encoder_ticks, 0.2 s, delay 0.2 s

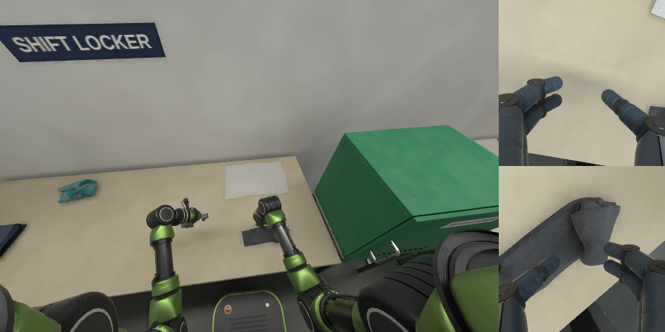R joints -16 -2 101 12 -89 129, 431 -144 879, -15 -38 -91, -35 -84 41, 51, tips 0 -35 145, 12 33 146, -12 33 147. L joints 12 -8 116 43 -92 93, 472 219 952, 26 1 -97, 20 -98 5, 45, tips 0 32 146, 12 -30 147, -12 -31 147. Torso joints 727. Base. Head -5 48. Camera 111 -6 1732, 67 -6 -74, -9 -100 0
1868,2030,3197,2187,1038,3517,51,0,-35,145,12,33,146,-12,33,147,2179,1961,3368,2532,1002,3106,45,0,32,146,12,-30,147,-12,-31,147,727,0,0,2048,1991,2594

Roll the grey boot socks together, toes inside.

1943,1942,3321,2285,1098,3426,55,0,-36,145,12,35,146,-12,36,147,2179,1961,3368,2532,1002,3106,45,0,31,146,12,-30,147,-12,-30,147,727,0,0,2048,1993,2594
